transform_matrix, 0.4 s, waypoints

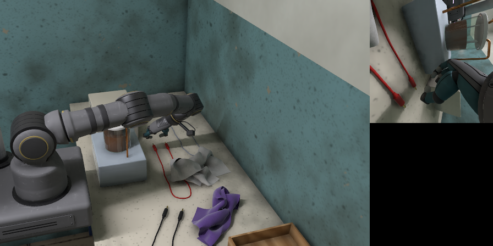R 447 304 58, 0 52 -85, -100 1 0, 14, tips 14 20 90, 15 56 91, 5 37 62. Base. Camera 137 -900 836, 29 82 -50, 95 -31 4
matrix: -0.010 -1.000 0.004 0.447 -0.854 0.011 0.521 0.304 -0.521 0.002 -0.854 0.058; gripper: 0.014; thumb: 0.014 0.020 0.090; index: 0.015 0.056 0.091; middle: 0.005 0.037 0.062
base: 0.000 0.000 0.000

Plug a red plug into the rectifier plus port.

matrix: -0.009 -1.000 0.008 0.446 -0.854 0.012 0.520 0.304 -0.520 -0.002 -0.854 0.046; thumb: 0.014 0.021 0.091; index: 0.014 0.058 0.091; middle: 0.006 0.037 0.062
